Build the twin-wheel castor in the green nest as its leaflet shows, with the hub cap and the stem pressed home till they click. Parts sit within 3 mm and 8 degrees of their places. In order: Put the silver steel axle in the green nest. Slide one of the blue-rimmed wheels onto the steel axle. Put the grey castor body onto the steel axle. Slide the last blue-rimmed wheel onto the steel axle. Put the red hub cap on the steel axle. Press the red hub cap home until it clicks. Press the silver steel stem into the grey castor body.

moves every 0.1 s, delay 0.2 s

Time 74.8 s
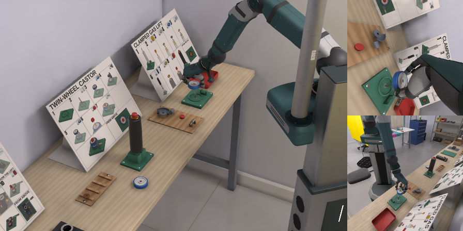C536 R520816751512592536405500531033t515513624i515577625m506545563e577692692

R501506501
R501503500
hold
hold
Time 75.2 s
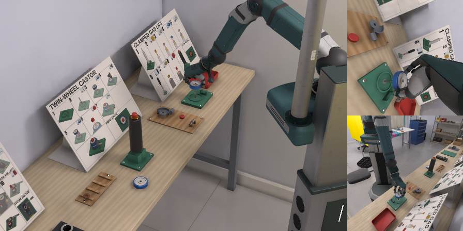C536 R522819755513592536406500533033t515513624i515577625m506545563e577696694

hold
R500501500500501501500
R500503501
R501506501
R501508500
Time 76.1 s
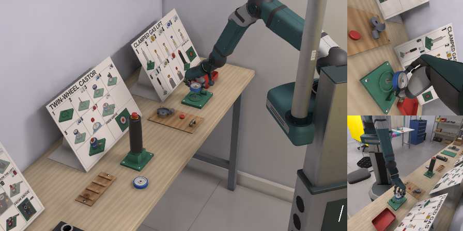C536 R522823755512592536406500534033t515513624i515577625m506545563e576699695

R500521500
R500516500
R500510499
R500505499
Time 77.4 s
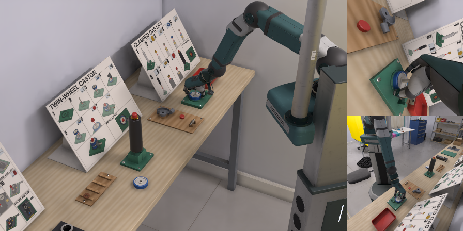C536 R522834755513592536406500534034t515512624i515577625m506545563e575709697

R499479499499501501500t500493500i500509500m500499506
R495469495497503503500t500497500
R490464491495506505500i500502500m500500506
R484471487492509507500t500501500m500500506
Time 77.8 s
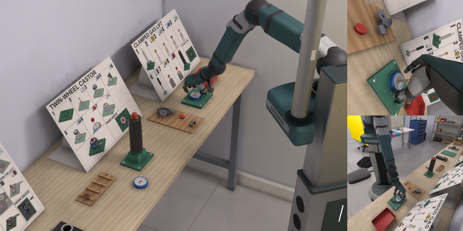C536 R522830755512593536406499534044t515506625i515586625m506544565e575705697

R480483484490511508500
R478494483489512509500
R477498482488512509500m500500501
R478500481488512509500
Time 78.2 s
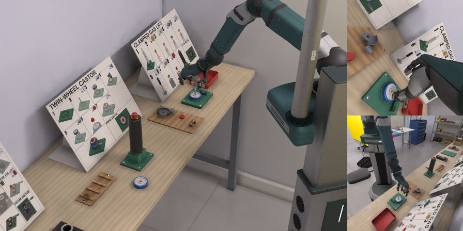C536 R515818749507597524411495545045t515505624i515588625m506544573e575696692

R478499481489512509500
R478499482489512509500
R478500481488513509500
R478501481488513509500
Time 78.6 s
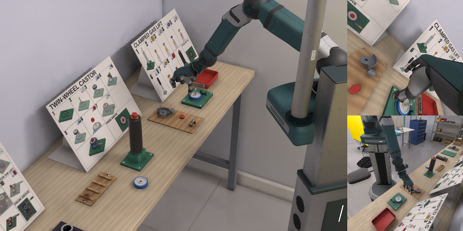C536 R506818741496600507422493562045t515505624i515588625m506544574e572696689

R477500481488512508500
R478500481488512508500
R479501481488512508500
R480503483489511507500
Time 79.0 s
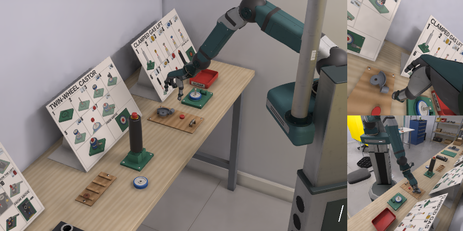C536 R496818733484598492435496576045t515505624i515588625m506544574e568698685

R482506485491510506500
R488511489494507504500
R495513494497503502500
R498511498499501501500
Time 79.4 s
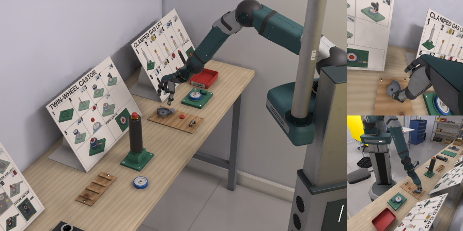C536 R487819725472594480449503586045t515505624i515588625m506544574e565701682

R499507500
R500504500
hold
hold
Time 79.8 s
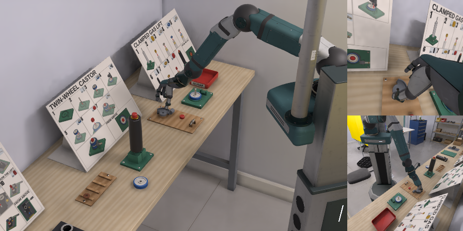C536 R485824724469593478452505588045t515505624i515588625m506544574e563705682

hold
R501509500499500499500
R502518500498501498500
R501522500
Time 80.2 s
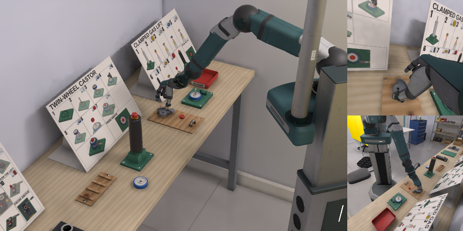C536 R485824724469593478452505587045t515505624i515588625m506544574e563705682

R501521500
R501515500
R500508500
R500504500
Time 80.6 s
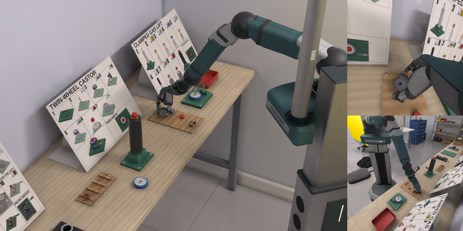C536 R486833723471593476453507588045t515505624i515588625m506544574e562712683

hold
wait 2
Rt500504500i500495500
hold
Rt500504500i500495500
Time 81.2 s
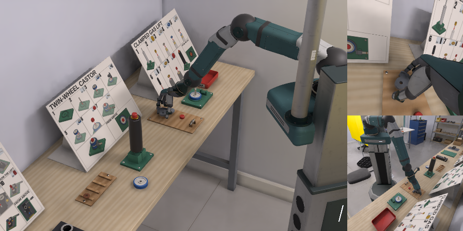C536 R486835723471593477453507588045t515505624i515588625m506544574e562715683

Rt500504500i500495500
Ri500495500
Rt500504500i500495500
Rt500503500i500495500
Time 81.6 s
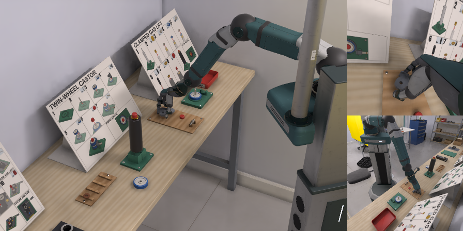C536 R486835723471593477453507588038t515510624i515582625m506544574e562715683

Rt500504500i500495500
Rt500504500i500495500
Rt500504500i500499500
Ri501495499
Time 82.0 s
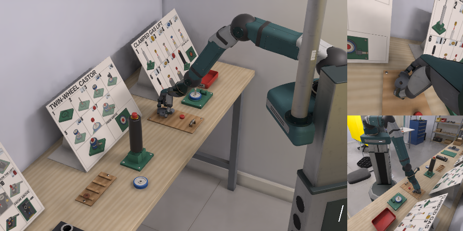C536 R485835723471593477453507588031t515514624i515576626m506544574e562715683

Rt501509499i501490498m500500497
Rt501513498i501486497
Rm500500497
R501495500t501514498i502486498m500500497
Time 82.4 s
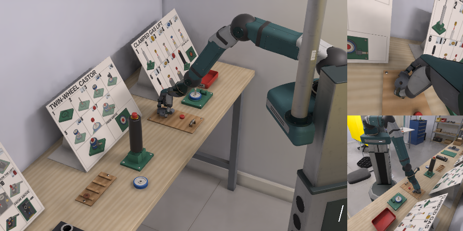C536 R485835723471593477453507588029t515515625i515574625m506544573e562715683

R501486500m500500497
R505474504m500500497
R512465512501501500500
R522465521502502499500i501486497m500500497
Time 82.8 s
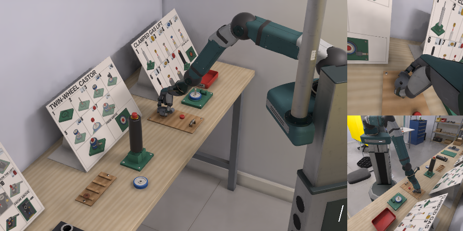C536 R486832724471593477453507588028t515516624i516574625m507544569e562712683

R531474529502504498500
R537484533502504498500
R539491536503505498500m500501498
R540495537503505498500
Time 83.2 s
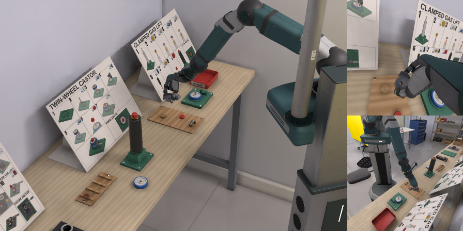C536 R494819732471594480456505589028t515516624i515573625m507544566e568699686

R540497538503505498500
R538499536503504498500
R534501532503504498500
R526505523502503498500
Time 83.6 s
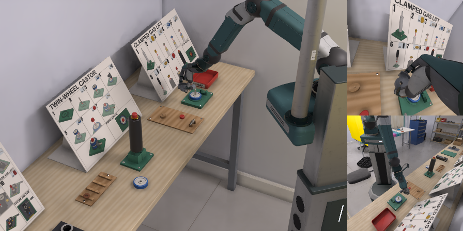C536 R511816747472595486462502593028t515516624i515573625m507545564e576695693

R516510514
R508511507
R503508503
R501504501
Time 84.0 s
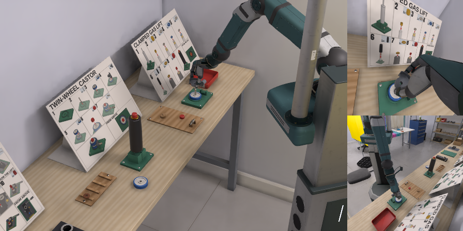C536 R521819757474596490466501594028t515516624i515573625m507545564e581697698

hold
hold
R500500500500500500500
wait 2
R500501499501497498500
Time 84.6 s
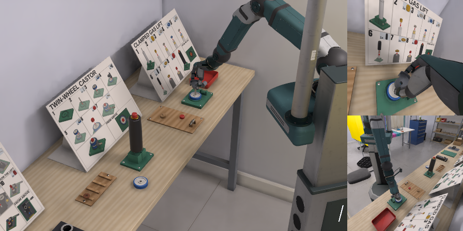C536 R522821758474596490466500594028t515516624i515573625m507545564e580699699

R500502499501494495500
R500505500
R500508500
R500510500500499500500
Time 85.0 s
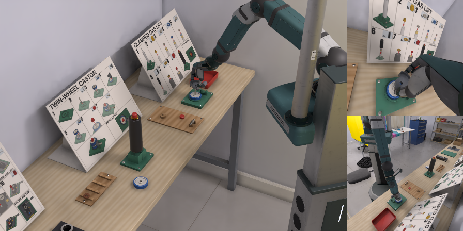C536 R522822758479597490462501592028t515516624i515573625m507545564e580699699

R500510500501498499500
R499509500502496498500
R499509500502495496500
R499511500501496497500
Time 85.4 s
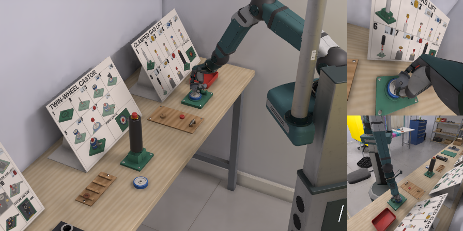C536 R522826758480598491460501592028t515516624i515573625m507545564e580702699

R499512499501498498500
R500510499
R500506500
R500502500500500500500
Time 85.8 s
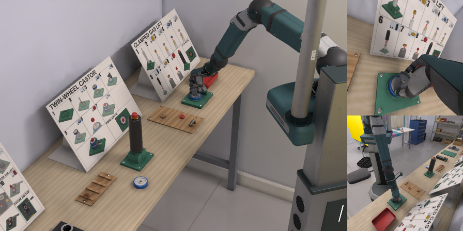C536 R522831758484598491455501589028t515516624i515573625m507545564e578706700

hold
hold
hold
Rt501508499i501492499m500500499
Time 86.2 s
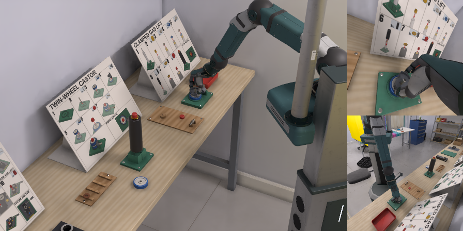C536 R521831758485598491455501589028t515516624i515573625m507545564e578707700

Rt500501500i500499500m500500499
R501500500t500498500i500502500m500500501
R501498500t500496500i500503500m500500501
R500490499t500492500i500509500m500500502
R499482496501499500500t500487500i500515500m500499505
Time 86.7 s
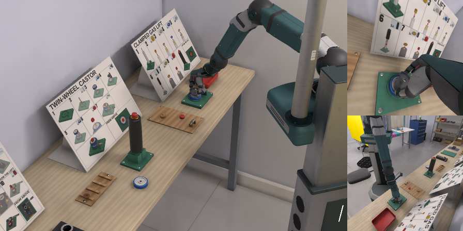C536 R522831758485598491455501589031t515514624i515576626m507545564e578707700

R495479482502494499500t500492500i500512500m500500506
R490480466503489497500i500506500m500500506
R486485455504485496500m500500505
R484491448505483496500t500501500m500499504
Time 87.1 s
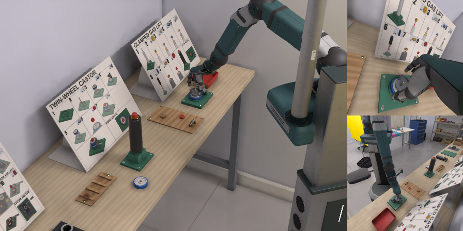C536 R520824752486599492450500587048t515504625i515589626m507544569e578701698

R483496446505482497500i500499500
R483498446505482497500
R483500446505482497500
R483500447505482497500
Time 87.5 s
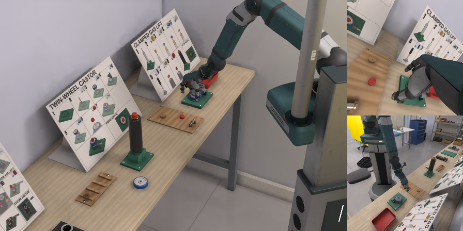C536 R514821732493600498430496571047t515504624i515590626m507543574e574693689

R483500448505482498500
R484500448505482498500
R485500448506482498500
R484500448506482498500
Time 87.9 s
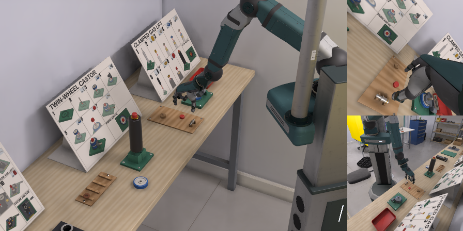C536 R508821710496600505414494550047t515504624i515589626m507543574e568689679

R484500449505482498500
R484500450505483499500
R484500450506482499500
R484500450506482499500
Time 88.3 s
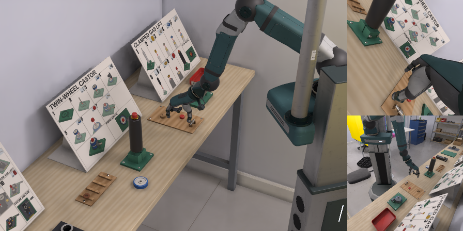C536 R502821689497599513403494525047t515504624i515589626m507543574e563688668

R483500450506482499500
R483501450506482500500
R482501449506482500500
R481500450506483500500
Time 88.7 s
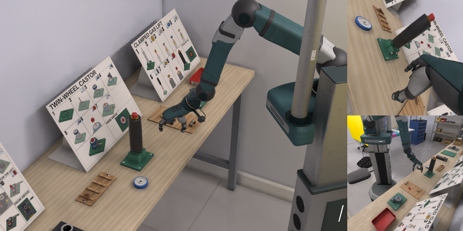C536 R495821669494597521400494498047t515504624i515589626m507543574e559688656

R480499450506483500500
R478500450507482501500
R476501449507482501500
R474501450506483501500
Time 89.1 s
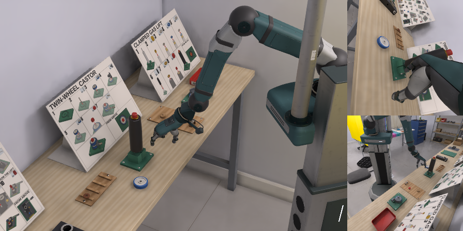C536 R487821649487595528404495472047t515504624i515589626m507543574e556690645

R472500450506484502500
R471501452507484502500
R474503457506486502500
R479506463505488502500
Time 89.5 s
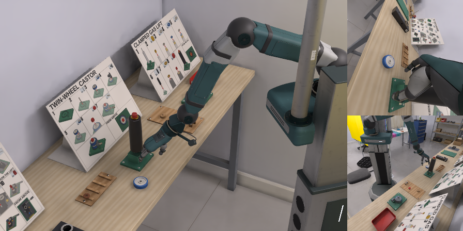C536 R475821629478592533414498449047t515504624i515589626m507543574e553694633

R487511476503493502500
R494514488501497501500
R499511495
R500507498
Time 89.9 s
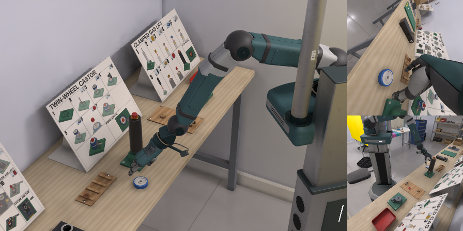C536 R467824617471589536422500437047t515504625i515589626m507543574e551702626

hold
hold
hold
R501506498500499500500
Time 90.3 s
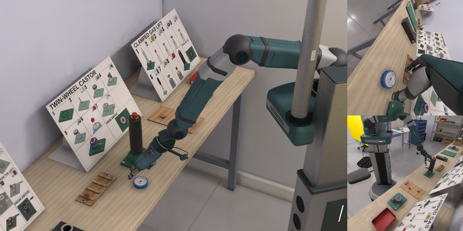C536 R466827616471589535423500437047t515504625i515589626m507543574e550705625

R502512497
R501517498
R500519499
R501517499
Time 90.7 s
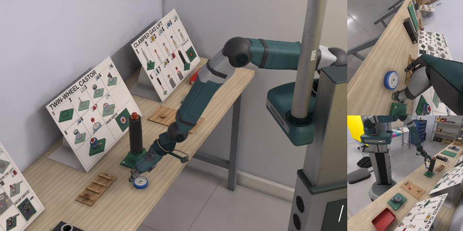C536 R467830615471589535423500436047t515504625i515589626m507543574e550707625

R501513499
R501508500
R500504500
R499501500
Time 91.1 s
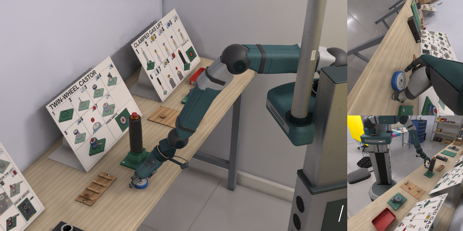C536 R467837615471589535423500436047t515504625i515589626m507543574e549713624

hold
R501500500
hold
Rt500504500i500497500
hold
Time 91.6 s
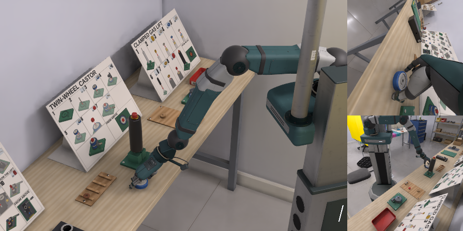C536 R467838615471589535423500436047t515504625i515589626m507543574e549715624

Rt500504500
Rt500504500i500497500
hold
Rt500504500i500497500
Ri500497500
Rt500503500i500496500
Rt500503500
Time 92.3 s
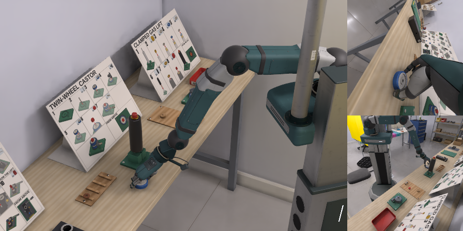C536 R467838615471589535423500436038t515511625i515584626m507543574e549715624

Rt500503500i500496500
Rt500499500i500500499
Rt500504499i500495499
Rt501509499i501490499m500500497
Rt501513499i501487499
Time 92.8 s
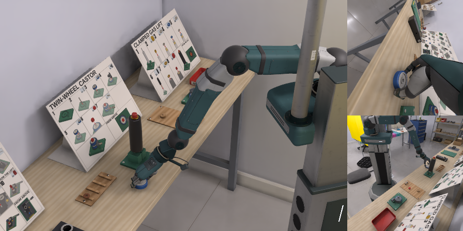C536 R467838615471589535423500436034t515513625i515581626m507543574e549715624

R500498500m500500497
R500490500t501515498i501487498m500500497
R501480502i501486498m500500497
R504467507500501500500t501514498m500500497
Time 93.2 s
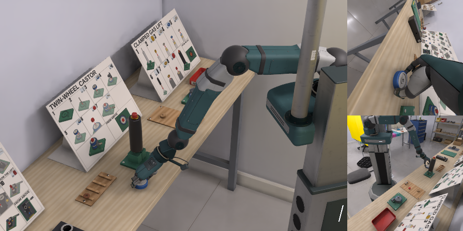C536 R467838615471589535423500436032t515514624i515579625m507543571e549714624

R508459515500502500500m500500497
R514461526500504500500
R520468536500506500500m500500497
R523478543500507500500
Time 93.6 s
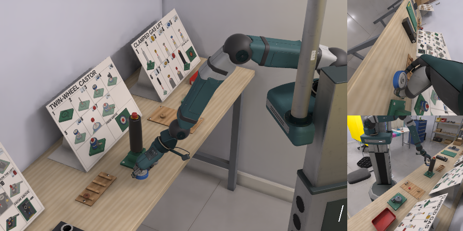C536 R469825618471589536422500437031t515515624i515579625m507543567e551702626

R525486547500508499500
R526493549500509499500m500501498
R526497550500509500500
R526500550500510500500
